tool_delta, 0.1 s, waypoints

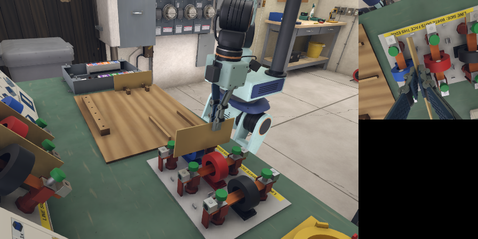R 118 334 590, -5 100 -2, 52 1 -85, 3. Base. Camera 491, 3 48 87, 100 -5 0

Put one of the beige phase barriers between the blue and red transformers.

R502501536499499500497 B500500500
